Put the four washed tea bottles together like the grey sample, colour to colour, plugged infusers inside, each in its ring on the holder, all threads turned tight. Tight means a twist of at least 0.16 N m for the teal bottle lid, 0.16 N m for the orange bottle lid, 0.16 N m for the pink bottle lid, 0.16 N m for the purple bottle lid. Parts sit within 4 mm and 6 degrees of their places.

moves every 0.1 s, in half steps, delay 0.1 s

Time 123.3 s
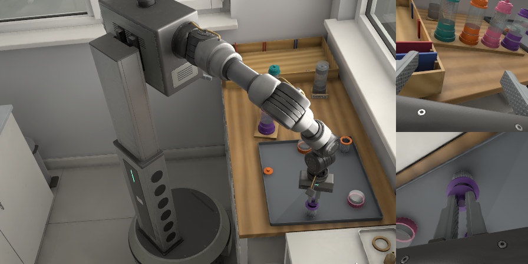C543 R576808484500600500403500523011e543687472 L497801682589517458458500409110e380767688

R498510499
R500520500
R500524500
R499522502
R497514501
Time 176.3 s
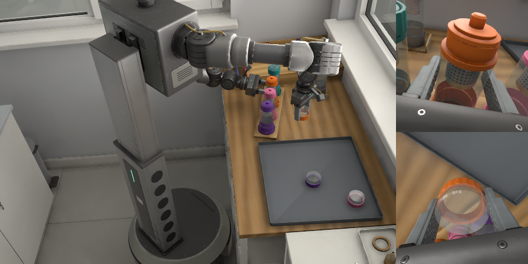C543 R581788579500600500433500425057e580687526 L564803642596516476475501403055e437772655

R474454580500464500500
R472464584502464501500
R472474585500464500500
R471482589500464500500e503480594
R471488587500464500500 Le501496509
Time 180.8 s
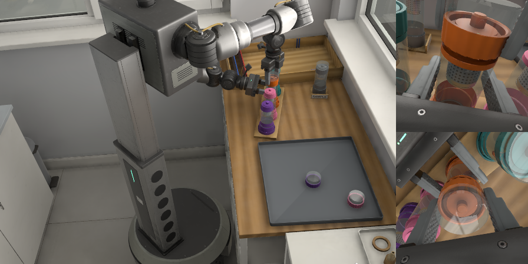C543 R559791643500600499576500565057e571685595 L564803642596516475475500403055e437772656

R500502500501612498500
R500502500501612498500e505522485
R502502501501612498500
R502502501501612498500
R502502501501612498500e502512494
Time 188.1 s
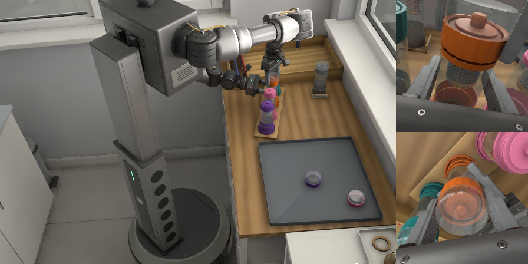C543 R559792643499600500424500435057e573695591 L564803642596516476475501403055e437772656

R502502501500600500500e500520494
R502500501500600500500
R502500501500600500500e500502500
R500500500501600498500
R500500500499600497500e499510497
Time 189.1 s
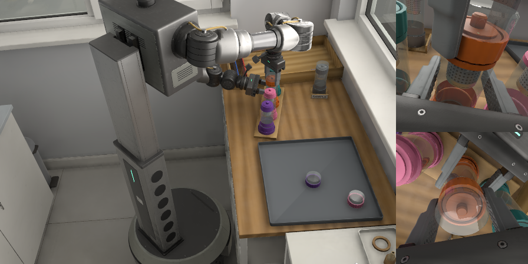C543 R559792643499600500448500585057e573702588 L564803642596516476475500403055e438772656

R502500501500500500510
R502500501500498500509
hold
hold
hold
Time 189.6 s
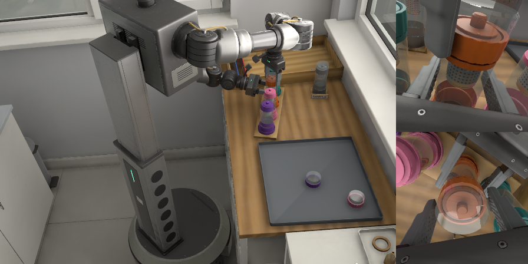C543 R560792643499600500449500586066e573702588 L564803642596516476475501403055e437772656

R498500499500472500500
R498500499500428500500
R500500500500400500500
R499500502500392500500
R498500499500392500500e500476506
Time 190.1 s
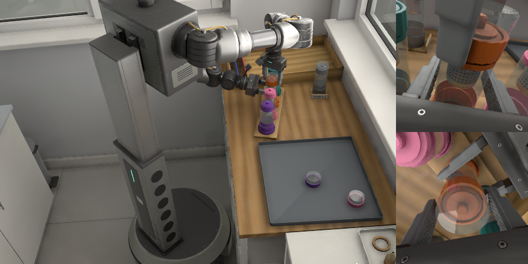C543 R560792643500600500416500555066e573700589 L564803642596516476475501403055e437772656

R500498500500390500500
R500500500500390500500
R500500500500392500500e498476512
R500500500500392500500 Le499500502
R500498500502392501500
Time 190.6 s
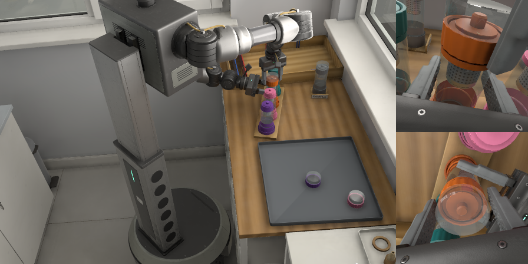C543 R560792643500600500409500458066e573694592 L564803642596516476475501403055e437773656

R500498500502392501500
R498502499500390500500
R500500500500390500500e494472519
R500498500500392500500
R500498500500390500500
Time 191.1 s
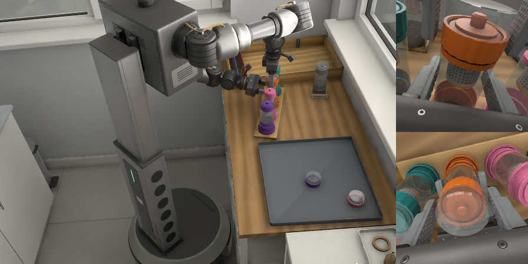C543 R560792643500600500488500401066e572687595 L564803642596516476475501403055e437772656

R500500500500390500500e498492506
R500500500500392500500
R500500500502392501500e501500498
R500498500502420501500
R501500498500464500500
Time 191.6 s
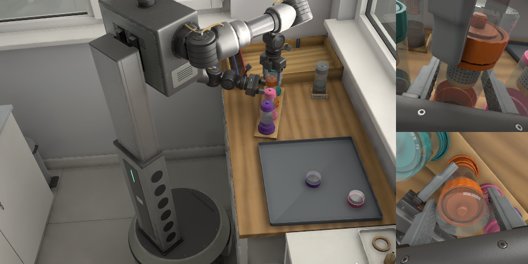C543 R560792643500600500578500437066e571684596 L564803642596516476475501403055e437772656

hold
R500500500500500500481
R500500500500500500500
hold
R498500499
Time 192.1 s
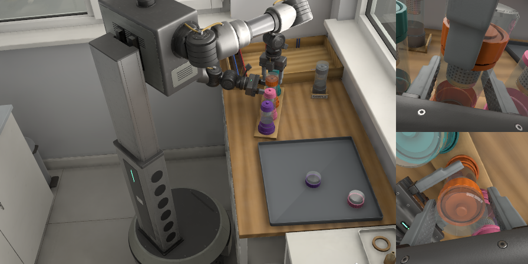C543 R560792643500600500587500451061e571684596 L564803642596516476475501403055e437772656

hold
R500500500500526500500
R500500500500566500500
R500500500500592500500
R500500500500598500500
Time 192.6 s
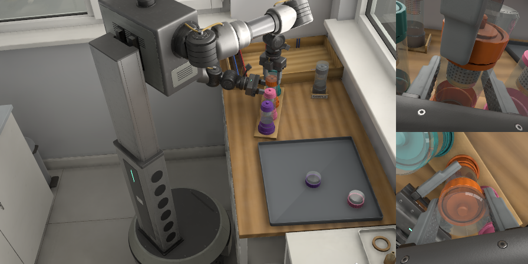C543 R560792643500600500574500432057e571685595 L564803642596516475475501403055e437772656

R500500500500600500500
R500500500500600500500
R500500500500600500500
R500500500500602500500e503518492
R500500500500600500500
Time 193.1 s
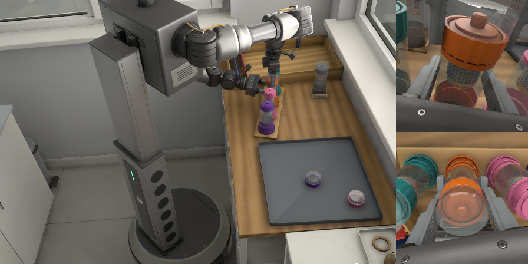C543 R560792643500600500490500401057e573693592 L564803642596516475475501403055e437772656

R499500502500600500500
R499500502500600500500
R499500502500600500500
R500500500501600498500e501518492
R500500500501600498500e501504498
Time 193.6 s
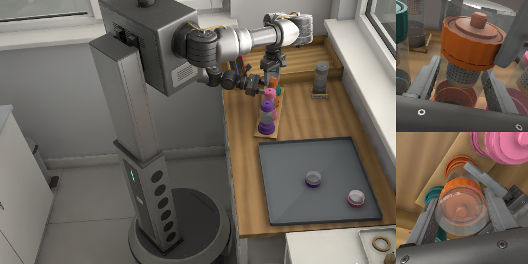C543 R560792643500600500414500449057e573698590 L564803642596516476475500403055e437772656

R500500500500602500500e501500498
R501500503500600500500e500502500
R501500503501598498500e499498504
R502500501501600498500e500502500
R502500501501574498500
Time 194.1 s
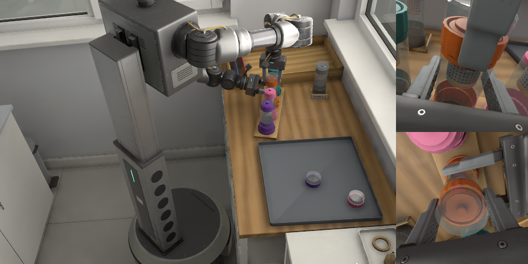C543 R559792643499600500408500539057e573699589 L564803642596516476475500403055e437772656

R502500501501536498500
hold
hold
R502500501501500498517 L498500499500498500521
hold
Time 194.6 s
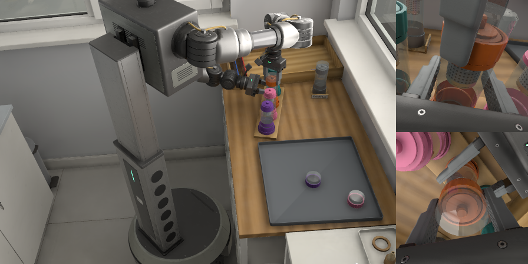C543 R559792643499600500426500567057e573700589 L564803642595516475474500403055e438772657

hold
hold
hold
hold
R500494500 L499498502
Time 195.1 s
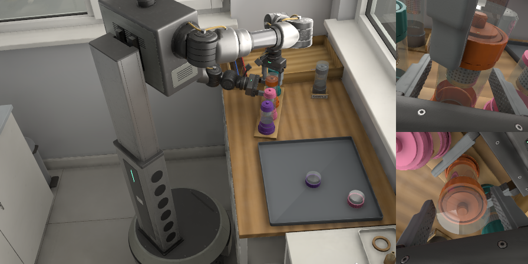C543 R560792643500600500426500567074e573700589 L564804642596516476475500403076e437772656

R500470500e504472501 L493498502
R500446500e507442504 L486500504
R501436496500498500500e507438498 L482500504e480508502
R502444486500494500500e510446489 L477500505
R515464461500486500500e518450466 L475498506
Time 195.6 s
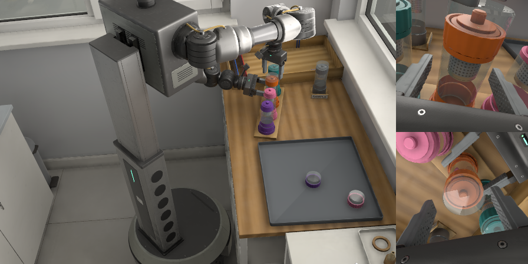C543 R560781642500600501425500566074e574691589 L561803643596516476475500403076e434774656

R528488429499480502500e525468437 L473502506
R537500407499474502500 L470502507
R540508397500468500500 L468500506500502500500
R541512394500468500500 L464500507500504500500
R541512395500468500500 L460500506500504500500
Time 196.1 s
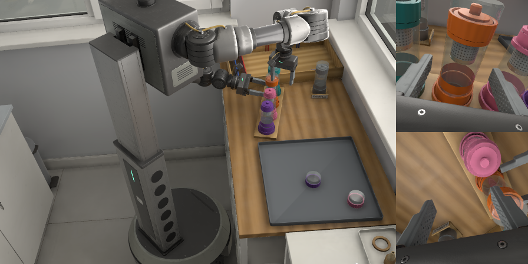C543 R568780621500600501412500547074e581684570 L553803645595517475474500403076e427775658

R540516397498468499500 L460500500500504500500
R535516406498470499500 L465500493501504498500
R521510442500482500500 L479500493e479508514
L495500496500502500500e494502525
R503500497498498499503 L500500500e499498527
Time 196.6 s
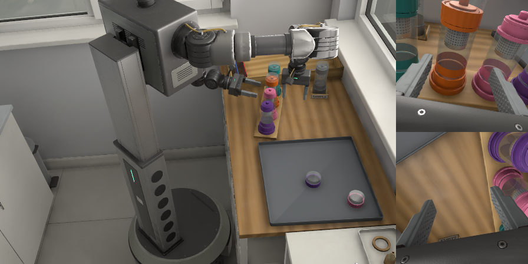C543 R577783599500600501403500526074e583685546 L545804643595516472472501404076e418777661

R515506467498488499500 L492500491500502500500e494498513
R529516423500476500500 L483502475500504500500
R539520395502470501500 L482500460500504500500
R541522387500468500500 L488498454500504500500
R541522394500468500500 L494498456500504500500
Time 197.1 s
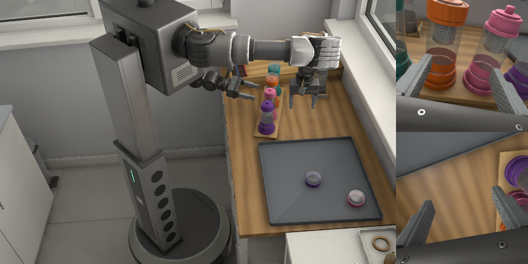C543 R584786583500600500400500508077e582686532 L542804638594517469469501405076e415777663

R541522400500468500500 L494502462500506500500
R541522400498466499500e474500426 L499502464
R540524397498466499500e474500437 L508498463500504500500
R540524397501468498500e472508438 L518498464500506500500
R541526395501468498500e471516442 L527500469
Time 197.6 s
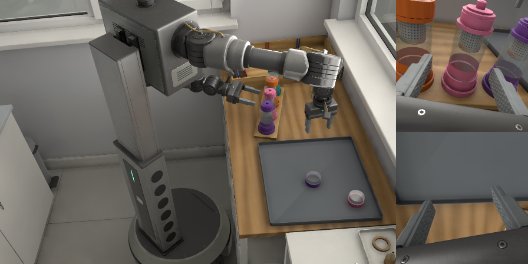C543 R595793555500600500403500477077e575688511 L542804628592517466465501406076e416778658

R541526395500466500500 L533498477500504500500
R540528397500466500500 L533500483
R539528401500468500500 L533500488
R539528399501468498500 L532500487
R539530399501468498500 L527498488
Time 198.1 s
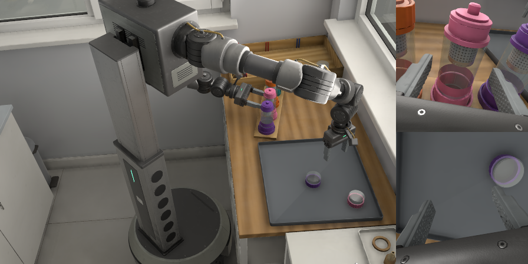C543 R606800527499600500414500449077e569691499 L551804622592517463463501407076e426776655

R539530399498468499500 L525498489
R541532402498466499500 L521500492
R537534407501468498500e504534512 L518502496
R529536423501474498500e503542516 L514500496
R521534444498480499500 L510498495
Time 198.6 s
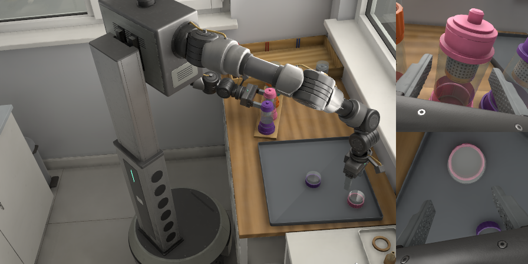C543 R616809500500600501433500426077e568697500 L557804620592517463463501407076e433774653

R511520472498488499500 L506500496
R503506491
L499498502
hold
R500500500
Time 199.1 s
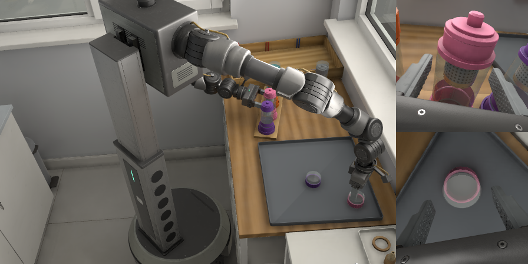C543 R618813495500600500438500421077e569702503 L558803619592517463463501407076e435774652

R500516500 L499500502
R499532502 L501500504
R501542503
R502546501 L501500503
R500544500
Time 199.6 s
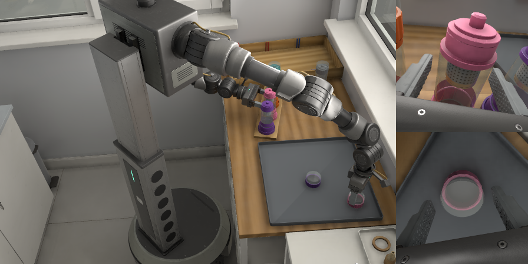C543 R619820495500600500438500422077e570707506 L559803620592517463463501407076e435774653

R498538499
R498522499
hold
hold
R499500502500500500470 L500500500500500500475
hold
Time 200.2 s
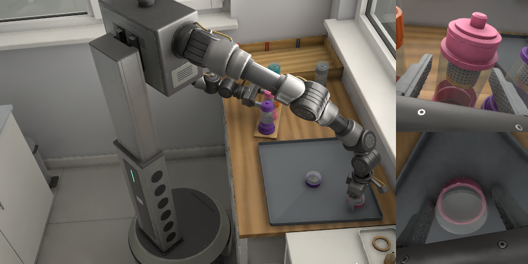C543 R618827495500600500438500422077e569716511 L559803620592517463463501407076e435774653

hold
hold
R500498500
hold
hold
L498500499500500500495
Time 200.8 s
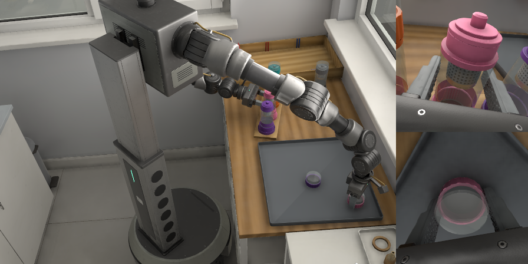C543 R618827495500600500438500422057e569716511 L559804619592517463463501407055e435774653

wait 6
R500498500
hold
hold
R499476502501496498500
R494450506501492498500
R474436521500484500500
R453436539499474502500
R440438554501466503500
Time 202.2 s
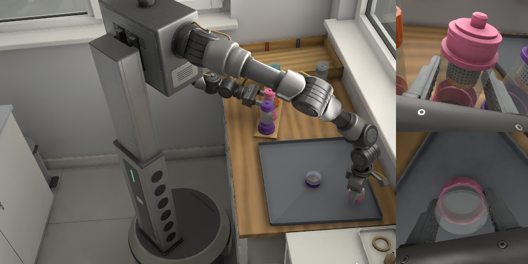C543 R616818497501600500443500418057e569705503 L559804619592517463463501407055e435774653

R433442564501464503500 L499500502
R431448570500466500500
R432452572500466500500
R435456576501464503500
R436458580501464503500
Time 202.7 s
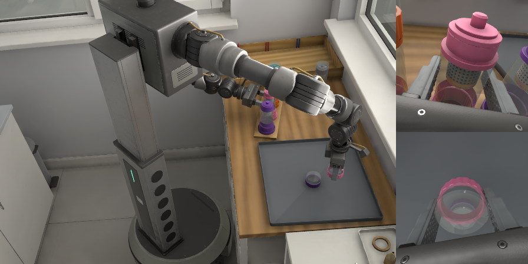C543 R599803514501600500472500404057e561692488 L559804619592517463463501407055e435774653

R438460581499466502500
R439462583499466502500
R443464584499464502500
R444466587500464500500
R447466590502466501500
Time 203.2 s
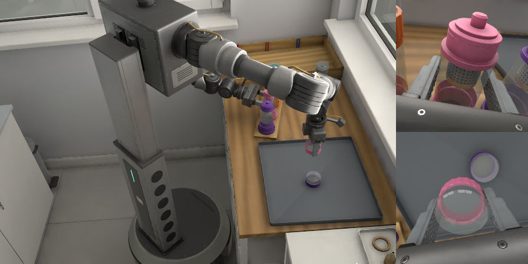C543 R582792535500600500505500400057e561690489 L559804620592517463463501407055e435774653

R450468593501466503500e543494556
R452470594499464502500e551488576
R455470597500464500500
R459474598499466502500
R463476599499466502500
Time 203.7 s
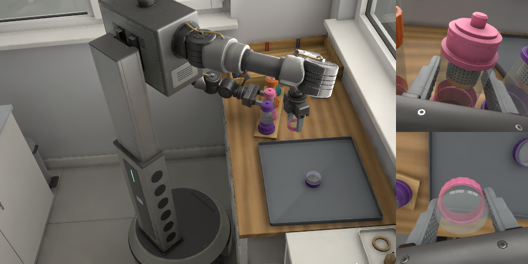C543 R569784560501600500538500407057e573689506 L559804620592517463463501407055e435774653

R465478600500466500500
R466478603500464500500e534482621
R470482604500464500500e525480622
R476486606500466500500e516470625
R480490607500466500500e505472626
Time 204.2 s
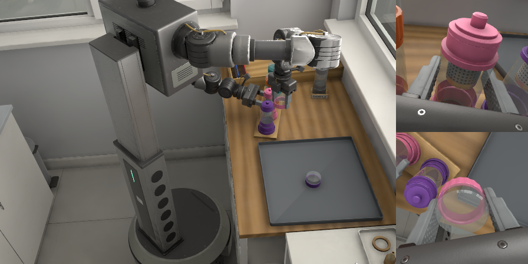C543 R560778588500600500566500425057e582685537 L559804620592517463463501407055e435773653

R482496606502466501500e497482617 Le499500502
R485508604502466501500
R487520597502468501500
R492534569500472500500
R497540541500478500500
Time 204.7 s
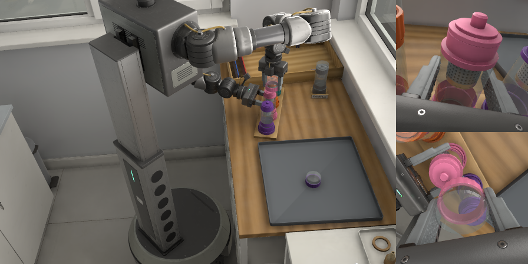C543 R555779615500600500586500449057e581683568 L559804620592517463463501407055e435774653

R501526517
hold
R501500498
hold
hold
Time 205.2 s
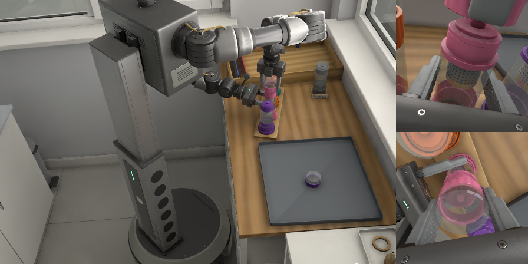C543 R555785621500600500590500457057e580687574 L559804620592517463463501407055e435774653

hold
R499512502
R499522502500492500500
R499518502500456500500
R500508500502418501500
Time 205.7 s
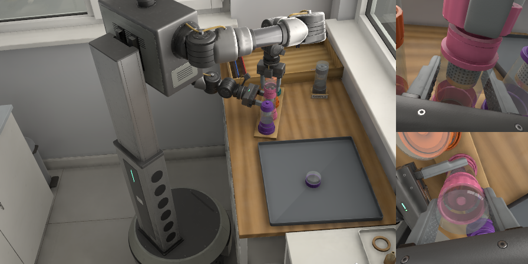C543 R555787621500600500591500459057e580689574 L559804620592517463463501407055e435774653

R500504500500402500500e497488508
R500504500500400500500 Le500500500
R500504500500398500500e496484511
R500504500500398500500
R502500501500398500500
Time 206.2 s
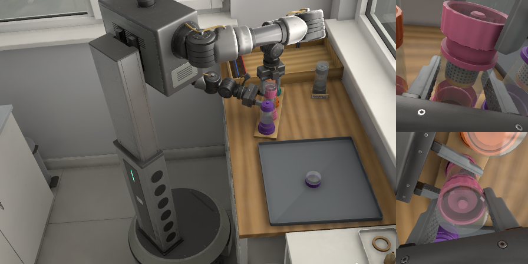C543 R555789621500600500590500543057e579687577 L559804620592517463463501407055e435774653

R500502500500398500500
R500502500500396500500
R500504500500398500500e496486511
R500504500500398500500
R500504500500406500500
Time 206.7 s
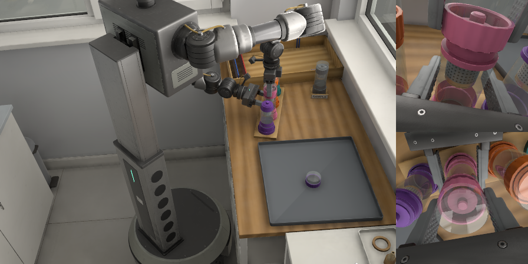C543 R555790621500600500517500599057e578683579 L559804620592517463463501407055e435774653

R500506500500440500500
R500506500500484500500
R500504500500542500500
R500502500500588500500e502510494 Le500498500
R500502500500608500500
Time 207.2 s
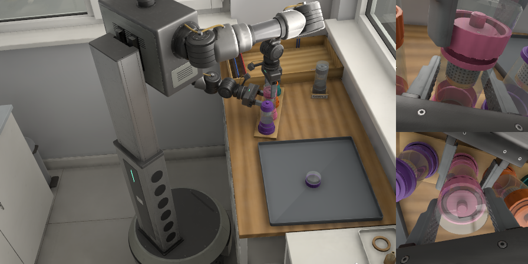C543 R555791621500600500485500599057e578683580 L559804620592517463463501407055e435774653

R500502500500610500500
R500502500500610500500
R500502500500612500500
R500502500502612501500e504512489
R499502502502612501500
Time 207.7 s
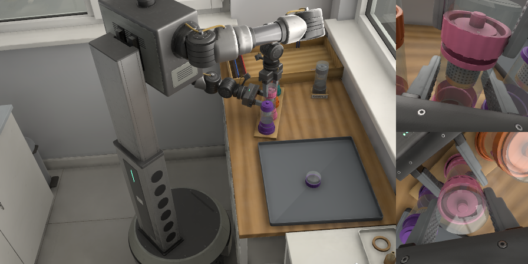C543 R555791621500600500576500565057e579688577 L559804620591517463463500407055e435773653

R499502502500610500500
R501502503500612500500
R501502503502612501500
R501502503503612499500 L498500499501500498500
R501502503501612498500
